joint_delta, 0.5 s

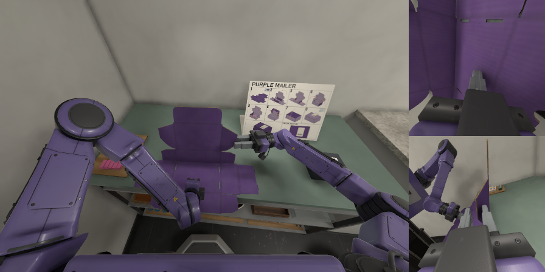R joints 48 59 119 93 5 -78 -67, 487 -132 1005, -9 100 1, 98 9 -16, 26. L joints 112 8 47 137 -114 -93 78, 371 40 866, 70 -6 -71, -71 6 -70, 0. Torso joints 743. Base. Head 0 49. Camera 126 1 1456, 66 0 -75, 0 -100 0

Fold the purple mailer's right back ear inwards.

R569479423345516505811485 L493502495492490517487500 B500500500
